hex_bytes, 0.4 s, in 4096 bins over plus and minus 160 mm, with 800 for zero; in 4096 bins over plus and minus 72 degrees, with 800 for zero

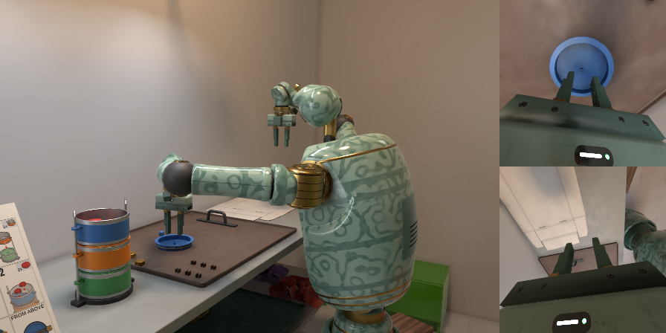R 134 154 1773, 1 100 0, 87 -1 -50, 36. L -243 408 1350, -1 100 -1, -96 -1 29, 32. Base. Camera 462, 0 14 99, 100 -1 0

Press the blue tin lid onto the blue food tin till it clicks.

800800800800800800ACB81E7E099580F801801B61800800800
